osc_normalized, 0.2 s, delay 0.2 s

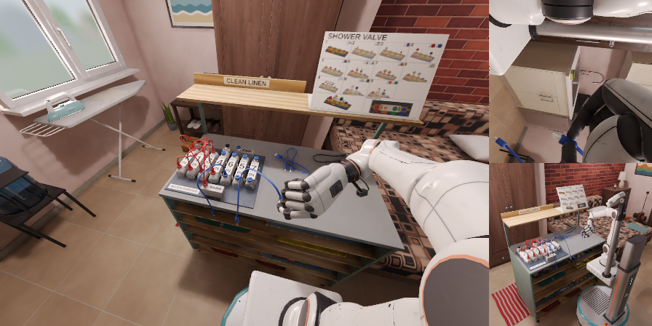R 332 140 1109, 18 82 -54, -97 25 7, 0, tips 25 52 154, 26 79 156, 9 65 88, -15 62 79, -31 59 72. Base. Head 14 43. Camera 20 176 1541, 71 17 -69, 23 -97 0

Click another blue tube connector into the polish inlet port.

[0.006, 0.141, -0.264, 0.004, 0.000, 0.099, 1.00, 0.000, 0.000, 0.000, 0.000, 0.000, 0.000, 0.000, 0.000, 0.000, 0.000, 0.000, 0.000, 0.000, 0.000, 0.000, 0.000, 0.000, 0.000, 0.000, 0.000]
